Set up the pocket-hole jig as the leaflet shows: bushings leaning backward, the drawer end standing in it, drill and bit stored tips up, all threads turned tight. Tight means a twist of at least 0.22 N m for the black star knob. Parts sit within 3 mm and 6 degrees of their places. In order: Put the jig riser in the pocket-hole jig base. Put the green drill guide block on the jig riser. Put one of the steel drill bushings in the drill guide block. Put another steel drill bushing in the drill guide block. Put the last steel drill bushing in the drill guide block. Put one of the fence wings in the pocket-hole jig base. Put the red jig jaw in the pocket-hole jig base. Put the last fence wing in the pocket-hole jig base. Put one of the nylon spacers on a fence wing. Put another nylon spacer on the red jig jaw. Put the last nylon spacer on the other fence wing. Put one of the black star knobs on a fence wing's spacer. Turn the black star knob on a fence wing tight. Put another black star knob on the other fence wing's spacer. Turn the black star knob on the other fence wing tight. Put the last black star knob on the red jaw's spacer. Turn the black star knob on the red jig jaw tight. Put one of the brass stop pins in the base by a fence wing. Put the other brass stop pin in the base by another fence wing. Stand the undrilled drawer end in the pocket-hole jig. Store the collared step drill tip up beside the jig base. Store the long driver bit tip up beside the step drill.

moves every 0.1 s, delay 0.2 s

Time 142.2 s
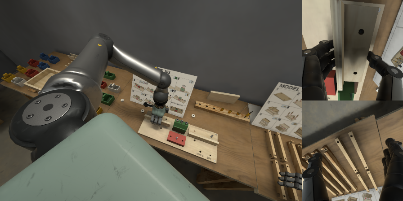C553 R660652245500600500426500567126t500425645i523574647m500574647r477574647e634545184 L512667341498600499537501593054t500537645i523465646m500465647r477465647e452558360 E542553

L499504499
L499504499
L499504499
L499504500
L499504500e506500500
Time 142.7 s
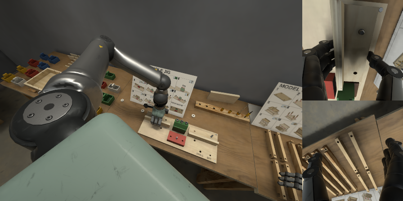C553 R660652245500600500426500567126t500425645i523574647m500574647r477574647e634545184 L512670341498600499537501593054t500537645i523465646m500465647r477465647e453560360 E542553

L499504499
L500503500
L499503500
L499504499
L499504499
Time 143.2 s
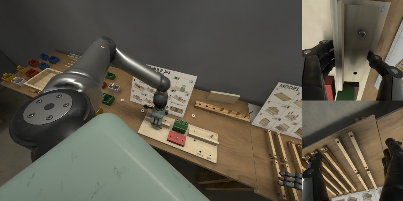C553 R660652245500600500426500567126t500425645i523574647m500574647r477574647e634545184 L512673341498600499537501593054t500537645i523465647m500465647r477465647e454560360 E542553

L499503500
L499499500
hold
hold
L499499499t500478495r500513498
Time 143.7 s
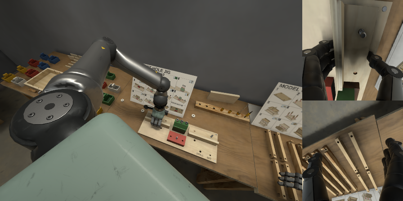C553 R660652245500600500426500567126t500425645i523574647m500574647r477574647e634545185 L512674341499600499537501593054t500537645i523465647m500465647r477465646e454561360 E542553

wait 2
Lt500487498i500507499m500507499r500507499
Lt500499500i500501500m500501500r500501500
Lt500501500i500499500m500499500r500499500
hold
L499500500t500500499i500499500m500499500r500499500
Lt500501500i500499500m500499500r500499500
Lt500504500i500495500m500495500r500495500
Lt500506500i500495500m500494500r500494500
Lt500505500m500494500r500493500
Lt500502500
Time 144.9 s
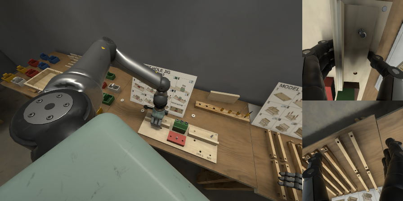C553 R660652245500600500426500567126t500425645i523574647m500574647r477574647e634545184 L512674341499600499537501593060t500540645i523462647m500462647r477462647e454561360 E542553

Lm500499500r500499500
Lr500501500
Lm500501500
hold
L499493499
L499480500
L499469500
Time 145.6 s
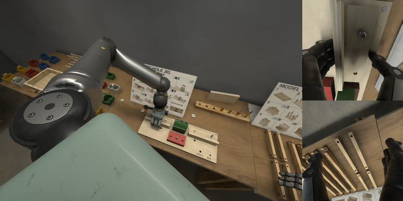C553 R660652245500600500426500567126t500425645i523574647m500574647r477574647e634545184 L512674341499600499537501593069t500544645i523458647m500457647r477457647e454561360 E542553

L500465500
L499473499
L499487499
hold
hold
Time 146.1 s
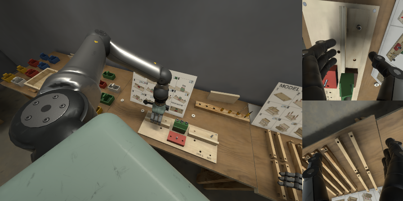C553 R660652245500600500426500567126t500425645i523574647m500574647r477574647e634545185 L512660341499600499537501593068t500544645i523458647m500458647r477457647e451554360 E542553

L499499500
Lt500501501i500497500m500499500r500498500
Lt500509503i500483501m500492502r500484501
Lt500516503i500466497m500481502r500466497
Lt500525501i500451488m500473500r500451488
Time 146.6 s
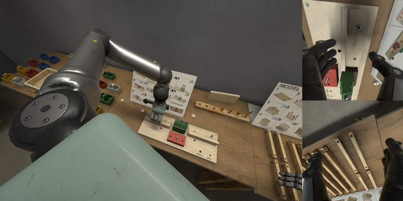C553 R660652245500600500426500567126t500425645i523574647m500574647r477574647e634545184 L512659341499600499537501593068t500544645i523458647m500458647r477457647e451554360 E542553

Lt500523499i500456483m500476498r500455483
Lr500472486
Li500486490r500486491
Lt500507498r500495495
Lt500504499i500496497
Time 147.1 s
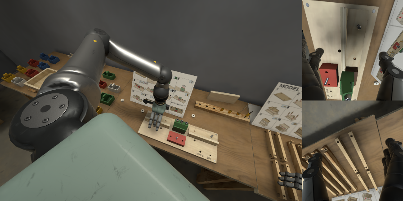C553 R660652245500600500426500567126t500425645i523574647m500574647r477574647e634545184 L512659341499600499537501593123t500570647i523404634m500429647r477403634e451554360 E542553

L498497500500501500500t500499499i500498499m500503500
L497493502500503500500t500493500m500507500
L494491504500505500500t500490500m500510500
L490495507500505500500t500489500m500511500
L487500509500506500500t500491500m500511500
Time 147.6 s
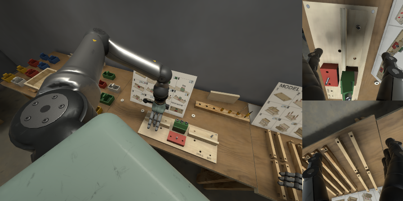C553 R660652245500600500426500567126t500425645i523574647m500574647r477574647e634545184 L512658342499600499539501592124t500572645i523397629m500430647r477402633e450553360 E542553

L487502510500506500500t500492500m500511500
L488502510501506500500t500494500m500511500
L488502509501506500500t500494499m500511500e490496499
L488502509500506500500t500494499m500511497
L488501509500506499500t500493499m500511493
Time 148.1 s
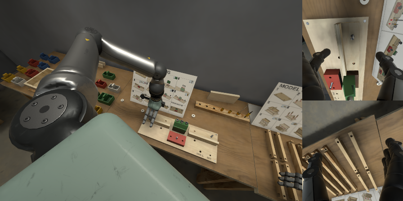C553 R660652245500600500426500567126t500425645i523574647m500574647r477574647e634545184 L506657347498600500549501587095t500559646i523397629m500447647r477402633e443553359 E542553

L487501510500506499500t500492500m500511489
L487502510500506500500t500491499m500511486
L488502510500506500500t500491497m500510490
L488502509500506500500t500490493m500510494
L488502509501506500500t500491490m500504498
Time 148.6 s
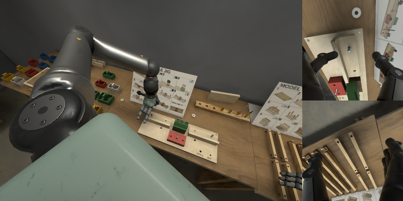C553 R660651245500600500426500567126t500425645i523574647m500574647r477574647e634544184 L500658352499600499559501581068t500550645i523397629m500465636r477402633e436551357 E542553

L488501509501506500500t500490488m500503500
L488502510500506500500t500490489m500503500
L488503509500506499500t500491493
L488504509500506500500t500492497
L488504509500506500500t500502504i500501501m500505498r500496497
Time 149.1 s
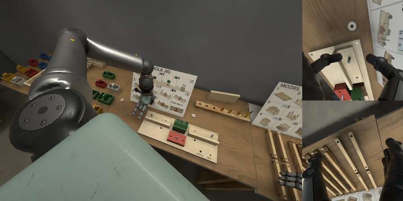C553 R660651245500600500426500567126t500425645i523574647m500574647r477574647e634544184 L494659358499600500568501573044t500535632i523397629m500473631r477402633e431551355 E542553

L489506508500506500500t500505503i500500499m500500499r500495496
L490507507501506500500t500502500m500499500
L491509506501506500500t500498498i500499499m500498501
L493511505500506500500i500498498
L495513503500506499500e503501501
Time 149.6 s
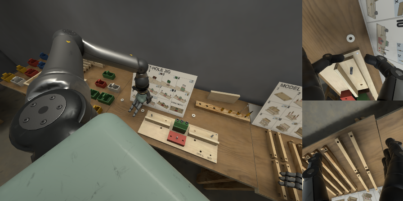C553 R660651245500600500426500567126t500425645i523574647m500574647r477574647e634544184 L488663363499600500576501565039t500533631i523399631m500476630r477399630e426552354 E542553

L498514500500506499500t500497499
L499515499501506500500t500496499i500498498m500504499r500499499
L500515499501506500500t500492497i500501500m500510496r500502502
L500511500t500499500i500497497m500501500r500499499
L499504499500501500500t500499500m500497501
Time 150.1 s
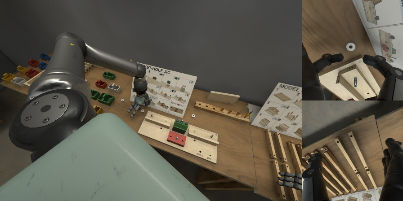C553 R660652245500600500426500567126t500425645i523574647m500574647r477574647e634545185 L486671364500600500583500555036t500529629i523401632m500475631r477398630e428555354 E542553

Lt500502501i500496497
L499499499i500496496r500498498
Li500496496
L499503499
L497509497499500500500r500497497
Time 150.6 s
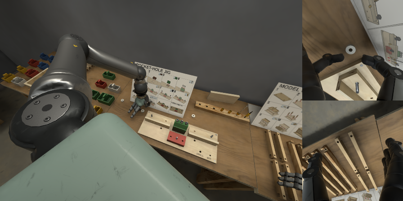C553 R660652245500600500426500567126t500425645i523574647m500574647r477574647e634545184 L486674364500600500585500553033t500527629i523401632m500476630r477399631e429556354 E542553

L496514497r500497497
L497516498
L499513498
L500506499
hold
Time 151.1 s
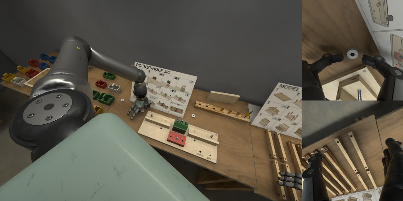C553 R660652245500600500426500567126t500425645i523574647m500574647r477574647e634545185 L485680363499600499585501553034t500527629i523398629m500475630r477399631e430559355 E542553

hold
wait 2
L499500500
L499501500
L499502499
L499502499
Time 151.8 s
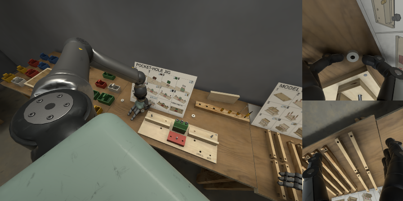C553 R660652245500600500426500567126t500425645i523574647m500574647r477574647e634545185 L485682363500600499585501553034t500527629i523398629m500475630r477400631e431560355 E542553

L500502499
L500502499r500498498e501505500
L499499499e503500501
Lr500497497e502497501
L500500500r500496496
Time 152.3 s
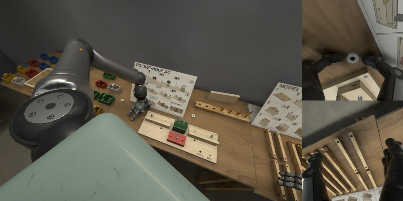C553 R660652245500600500426500567126t500425645i523574647m500574647r477574647e634545185 L485683363500600499585501553034t500527629i523398629m500475630r477399631e431560355 E542553

Lr500496496
Lr500497497
hold
Lt500498500m500501500r500498498
Lt500495500m500505500
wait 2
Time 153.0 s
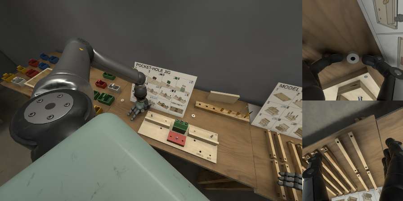C553 R660652245500600500426500567126t500425645i523574647m500574647r477574647e634545185 L485683363499600499585501553033t500526629i523398629m500475630r477400631e432560355 E542553

Lt500497500m500505500
L499500499m500505500
Lt500497500
Lt500497500m500505500
Lt500501500m500501500
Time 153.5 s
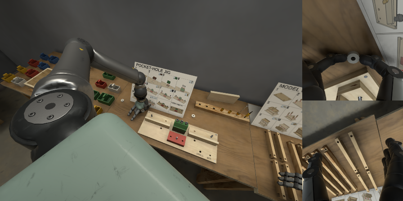C553 R660652245500600500426500567126t500425645i523574647m500574647r477574647e634545185 L485683363500600499585501553021t500522629i523398629m500483630r477400631e432560355 E542553

L499501499t500499499i500502502m500503498r500499499
Lt500498498i500505504m500505497r500502502
Li500506505r500506505
Lt500496499i500506505m500506498r500508506
L500500500i500506505r500509507
Li500506505r500508506
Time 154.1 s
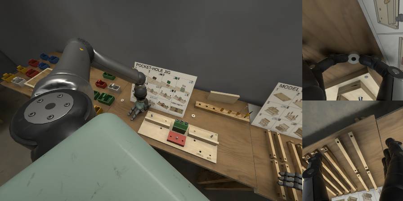C553 R660652245500600500426500567126t500425645i523574647m500574647r477574647e634545185 L485683363499600499585501553018t500521628i523401632m500485630r477401632e432560355 E542553

L499499500500500500500t500496499i500506505r500506505
L500498500500500499500i500506505r500507505
L501495501501500498500i500507505r500506505
L501489501502501498500r500507505
L500483500501503498500i500506504r500506504
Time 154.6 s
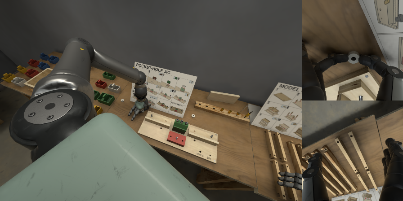C553 R660652245500600500426500567126t500425645i523574647m500574647r477574647e634545185 L485682363499600498585502553018t500520629i523406636m500485630r477406637e431560355 E542553

L501480497500509499500i500506504r500503502
L504478495500514500500
L509480491500516500500
L513484488500517500500
L515487487501517499500
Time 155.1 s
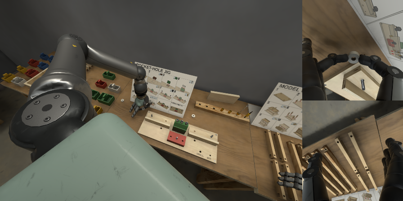C553 R660652245500600500426500567126t500425645i523574647m500574647r477574647e634545185 L487673362500600499592500539018t500520629i523414642m500485630r477414642e428556354 E542553

L516488486500517499500
L517489485500517500500
L517489485500516500500
L516489486500516500500e517493506
L516490486500516500500
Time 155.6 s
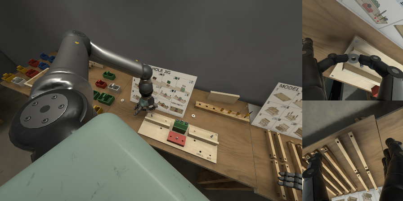C553 R660652245500600500426500567126t500425645i523574647m500574647r477574647e634545185 L495666355501600499600499507018t500520629i523415642m500485630r477414642e432554356 E542553

L514496488500515500500
L510503490500513499500
L505505494500508499500
hold
hold
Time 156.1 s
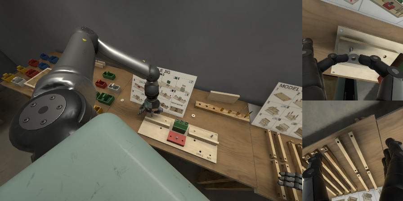C553 R660652245500600500426500567126t500425645i523574647m500574647r477574647e634545184 L503664349501600499598499480018t500520629i523415642m500485630r477414642e440552358 E542553

hold
hold
L498501499
L497502499
L496503499500500501500
L496504498
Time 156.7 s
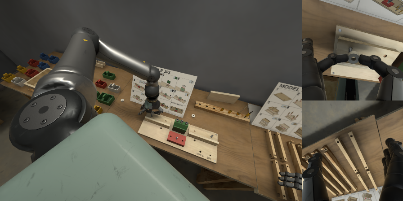C553 R660652245500600500426500567126t500425645i523574647m500574647r477574647e634545184 L503665349501600499598498479018t500520629i523415642m500485630r477414642e440552358 E542553

L496504498
L496503498
L497503499
L499504499
L500505499
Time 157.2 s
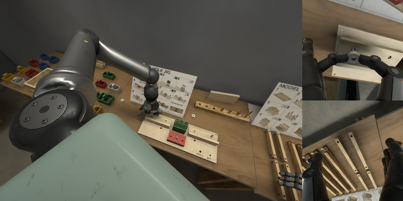C553 R660652245500600500426500567126t500425645i523574647m500574647r477574647e634545184 L501667348500600499598499479018t500520629i523415642m500485630r477414642e440553358 E542553

L499505499
L499504500
L499504500
L499504499
L499504499
